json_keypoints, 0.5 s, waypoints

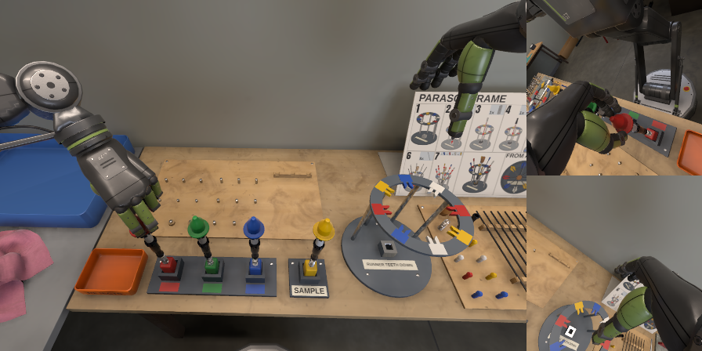R 423 -252 412, 0 0 -100, 100 0 0, 96, tips 15 -12 123, 21 106 124, 4 106 125, -13 107 122, -28 104 102. L 331 218 240, 0 0 -100, 66 75 0, 31, tips 15 -24 125, 24 -70 126, 6 -69 126, -10 -40 66, -21 -39 59. Base. Head 0 49. Camera 101 0 620, 66 0 -75, 0 -100 0
{"right": {"points": [422.8, -252.3, 532.1, 364.6, -252.1, 412.2, 480.6, -252.2, 412.0], "thumb": [14.9, -12.0, 123.1], "index": [21.1, 105.7, 124.2], "middle": [3.9, 106.3, 125.3], "ring": [-12.6, 106.7, 121.6], "little": [-28.2, 104.4, 102.2]}, "left": {"points": [331.7, 217.9, 360.4, 348.0, 237.1, 240.3, 314.6, 199.0, 240.4], "thumb": [14.9, -23.8, 124.6], "index": [23.8, -69.5, 125.6], "middle": [6.0, -69.5, 125.8], "ring": [-9.8, -40.0, 65.9], "little": [-21.5, -39.0, 59.1]}, "base": [0.0, 0.0, 0.000], "head": [-0.001, 0.850]}

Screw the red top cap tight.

{"right": {"points": [422.5, -251.9, 532.1, 364.5, -251.8, 412.1, 480.5, -252.0, 412.1]}, "left": {"points": [331.8, 220.1, 359.6, 323.0, 242.7, 239.6, 339.2, 197.6, 239.5], "thumb": [15.0, -26.8, 124.6], "index": [23.8, -66.5, 125.6], "middle": [6.0, -66.4, 125.8], "ring": [-9.9, -40.0, 65.3], "little": [-21.3, -39.0, 59.3]}}
